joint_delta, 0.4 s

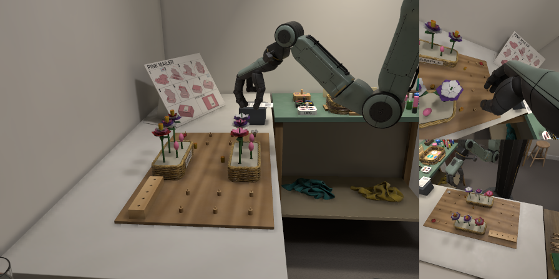R joints -13 6 126 -6 -93 7, 560 105 951, 3 0 -100, 100 5 3, 30, tips 20 32 149, 31 81 150, 9 81 150, -14 49 79. Torso joints 664. Base. Camera -197 1060 1261, 67 -66 -34, -72 -70 -4

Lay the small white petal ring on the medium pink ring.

R583502399488598519501t500500500i500501500m500500500r500500499 B500500500
